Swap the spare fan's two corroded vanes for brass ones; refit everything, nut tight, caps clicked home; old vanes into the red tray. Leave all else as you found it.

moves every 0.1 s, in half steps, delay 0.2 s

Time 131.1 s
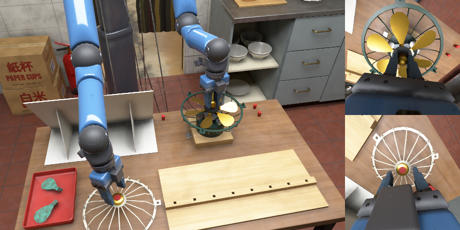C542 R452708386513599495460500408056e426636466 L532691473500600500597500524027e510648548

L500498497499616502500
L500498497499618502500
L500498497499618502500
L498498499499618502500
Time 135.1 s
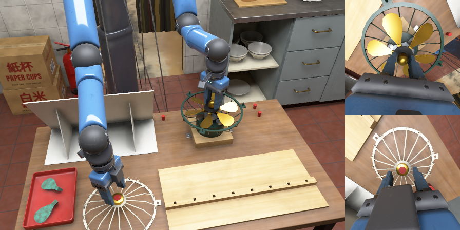C542 R452708386513599495460500408056e426636466 L532691472500600500416500554035e510648548

L500500500500432500500
L500500500500478500500
hold
L500498500500500500500
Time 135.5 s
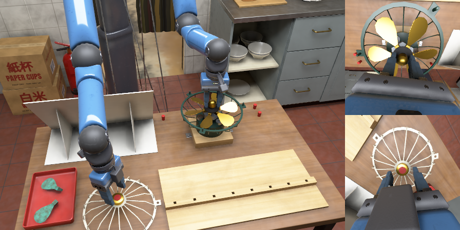C542 R452708386513599495460500408056e426636466 L532691472500600500400500494031e510648548

hold
hold
hold
L500498500500550500500
L500498500500600500500
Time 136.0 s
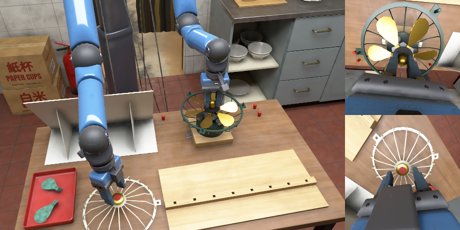C542 R452708386513599495460500408056e426636466 L532691472500600500400500494027e510648548

L500498500500616500500
L500498500500618500500
L500498500499618502500
L500498500499616502500
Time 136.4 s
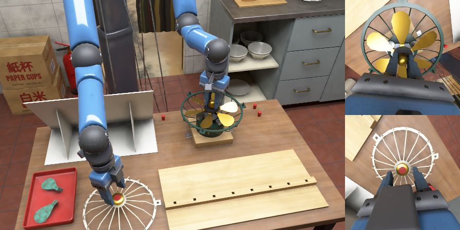C542 R452708386513599495460500408056e426636466 L532691472500600500428500569027e510648548

L500498500499616502500
L501498498500618500500
L501498498499618502500
L501498498499618502500
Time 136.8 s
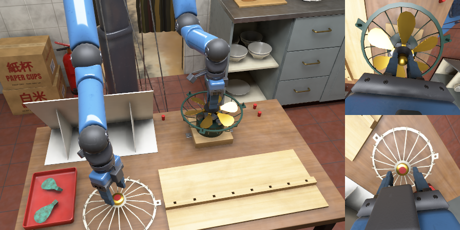C542 R452708386513599495460500408056e426636466 L532691473500600500509500600027e510648548

L501498498499618502500
L501498498497616500500
L501498498497616500500
L500498497499618502500
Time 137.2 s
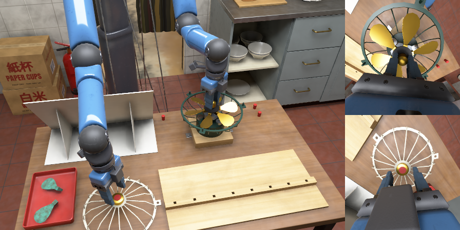C542 R452708386513599495460500408056e426636466 L532692473500600500583500555027e510648548

L500498497499618502500
L500498497499618502500
L500498497499618502500
L500498497499618502500
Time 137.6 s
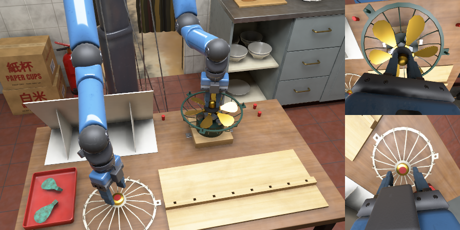C542 R452708386513599495460500408056e426636466 L532692473500600500595500469027e510648548

L498498499499616502500
L498500499499616502500
L498500499499618502500
L498500499500618503500
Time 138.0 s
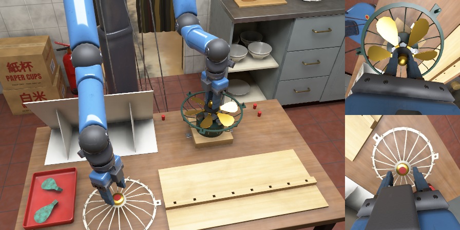C542 R452708386512599495460500408056e426636466 L532692473500600500536500407027e510648548

L498500499500618503500
L498500499499618502500
L498500499499618502500
L497500500499610502510
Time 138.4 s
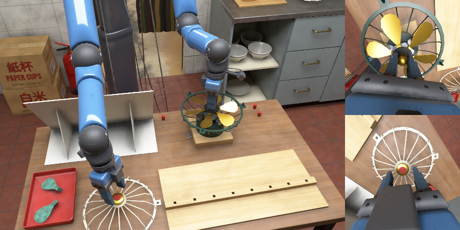C542 R452708386513599495460500408056e426636466 L532692472500600500449500414027e510648548

L497498500499568502508
hold
hold
L502500501500492500500
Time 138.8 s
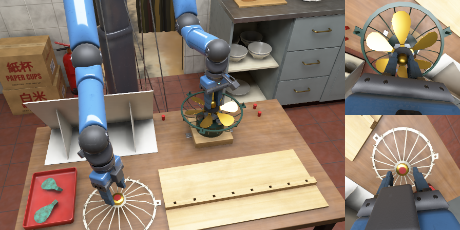C542 R452708386512599495460500408056e426636466 L532691472500600500412500452035e510648548

L502500501500450500500
L500500500500406500500
L500500500500386500500
L500500500500384500500
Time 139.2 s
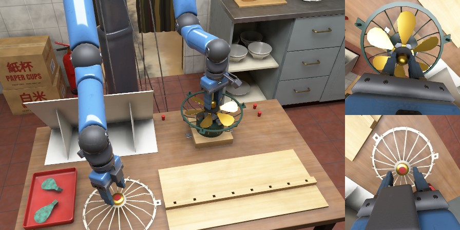C542 R452708386513599495460500408056e426636466 L532692472499600500436500423035e510648548

L499500502500382500500
L499500502502382501500
L500498500502384501500
L502498501501384498500
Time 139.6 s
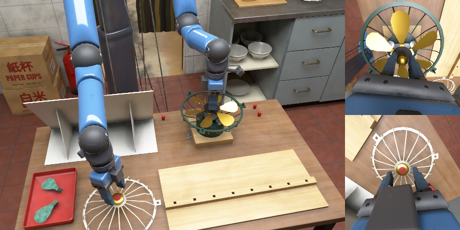C542 R452708386513599495460500408056e426636466 L532692472499600500520500402035e510648548

L502500501501382498500
L499500502502382501500
L500500500500384500500
L500500500500384500500
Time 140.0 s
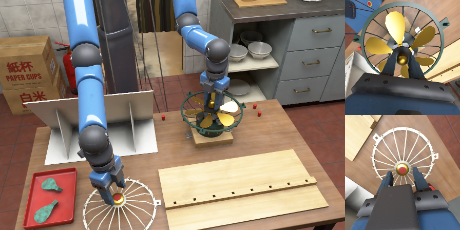C542 R452708386513599495460500408056e426636466 L532692472499600500589501455035e510648548

L499500502500384500500
L500498500502384501500
L500498500502382501500
L500500500500382500500
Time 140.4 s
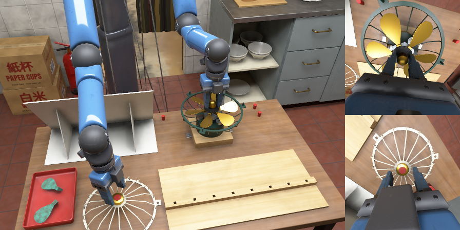C542 R452708386513599495460500408056e426636466 L532692472500600500591501541035e510648548

L499500502501384498500
L499498502500384500500
L500498500500382500500
L502500501500390500465
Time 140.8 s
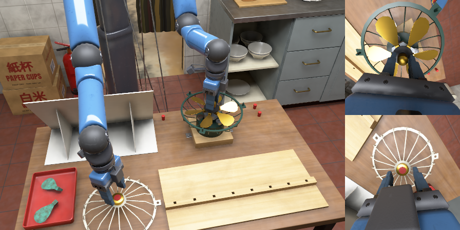C542 R452708386513599495460500408056e426636466 L532692472500600500525500597035e510648548

L500500500500432500500
hold
hold
L500500500500500500500
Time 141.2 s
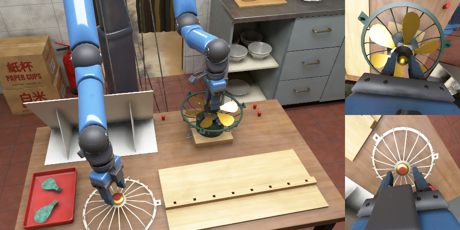C542 R452708386513599495460500408056e426636466 L532692472500600500473500596027e510648548

hold
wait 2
L500500500500550500500
L500500500500600500500
L500500500500616500500
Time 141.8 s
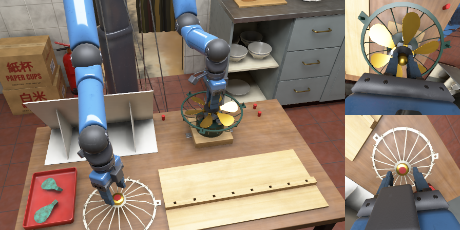C542 R452708386513599495460500408056e426636466 L532692472500600500478500598027e510648548

L500500500499616502500
L500500500499616502500
L501500498499618502500
L501500498499618502500
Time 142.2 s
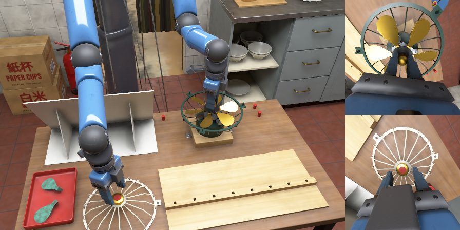C542 R452708386513599495460500408056e426636466 L532692473500600500561500579027e510648548

R500502500 L500500497499616502500
R503512497 L498500499499618502500
R505522497498502499500 L498500499499618502500
R505524497 L498500499499618502500
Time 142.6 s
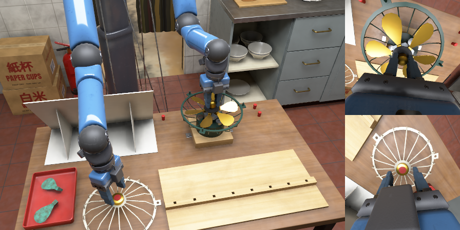C542 R452709386513599495460500408056e427636465 L532692473500600500600500502027e510648548

R504522498500500500460 L498500499499618502500
R501512498500500500460 L498500499499618502500
R500504500500500500460 L500500500499618502500
R500500500500500500460 L500500500499620502500
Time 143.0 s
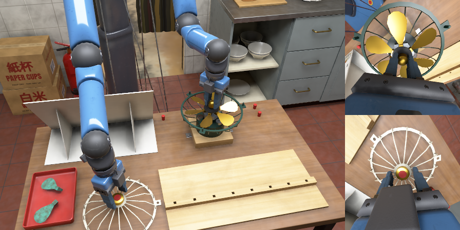C542 R453714385513599494459500409056e427634464 L532692472500600500564500423027e510648548

R500500500500500500463 L500500500500620500500
L500500500500620500500
L500500500500620500500
L500500500500620500500
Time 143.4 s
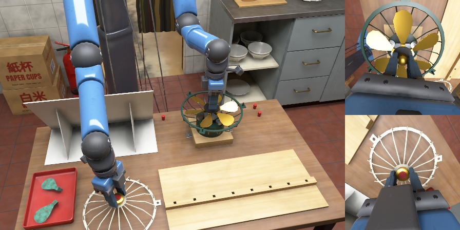C542 R453714385513599494459500409037e427634463 L532692472499600500481500402027e510648548

R500496500 L498500499499612502512
R500480500 L500500500500570500500
R503458503
R515428516498502499500 L500500500499506502500
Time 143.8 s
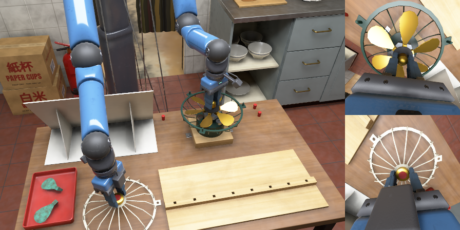C542 R453714385513599494459500409037e427635464 L532692472499600501415500447028e510648548

R529404528500504497500
R544394538500504497500 L500498503
R554392545498504499500
R564398551500504500500
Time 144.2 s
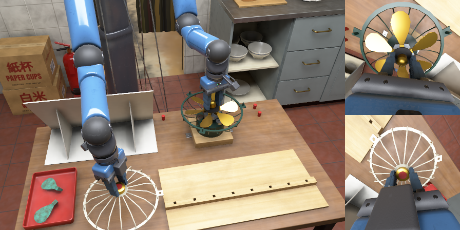C542 R457697389514599493457500410037e428640471 L532692472499600500412499452040e511648548

R570404554500504500500 L500496500
R576414559500504503500 L500478500
R582422564499504504500 L503458503498496499492
R588428567491504498500 L519450514496478499500
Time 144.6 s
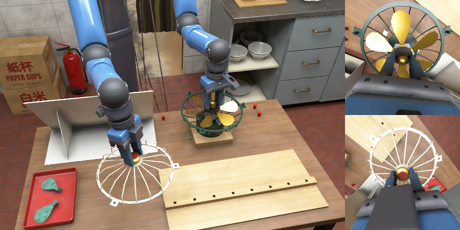C542 R471675401513599492454499411037e435642476 L532691472499600500412499452040e511647547

R591436569484502491500 L542456528493454499500
R593448576484502488500 L570480551496434499500
R596456582486502488500 L594506569500422500500
R594470590494500489500 L603528574503420503500
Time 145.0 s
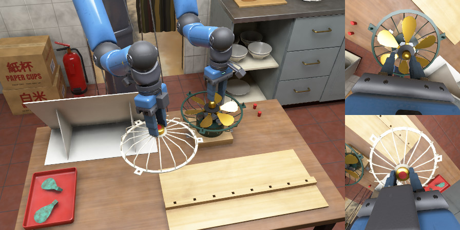C542 R490660415516597483452492413037e443644484 L538682476500600496427498432032e513649551

R590484595501498490500 L600544574507424504500
R584498598504498493500 L597554572506426502500
R577510603507496495500 L592562568503428500500
R569524606510494501500 L588570564501430498500
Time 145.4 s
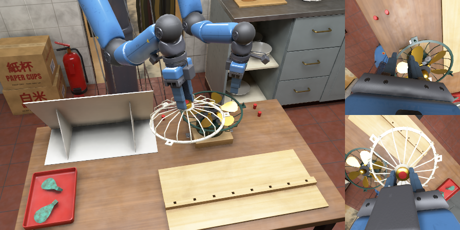C542 R511655435523595479451493413037e450645493 L561689493499600500478499402032e520651559

R562534608512492508500 L583576560501434498500
R555544607514490512500 L573586553501438498500
R550552597514490515500 L561592543500446497500
R536556569509494514500 L539578526500462497500
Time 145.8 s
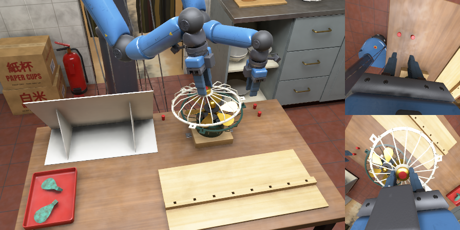C542 R526662459520597487455498411037e455646502 L580705506499600500530501405032e525651564

R519554538505496507500 L515554510498478499500
R505546518503498503500 L502526501
R498534506 L497506500501498498500
R497516500 L497498500501500498500
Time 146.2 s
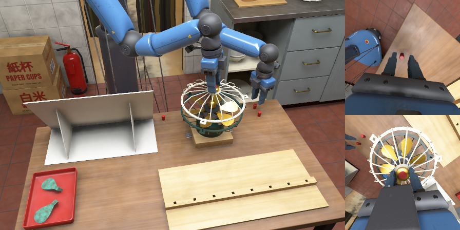C542 R533674472513599494459500409037e457646506 L587720512499600500554500416032e528650564

hold
R500498500 L500500500
hold
hold
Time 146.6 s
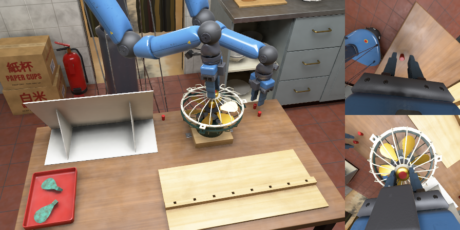C542 R532678472513599494459500409037e456646506 L587720512500600500554500416032e528650564

hold
L498500499
R499502502 L497510500
R499508502 L497520500
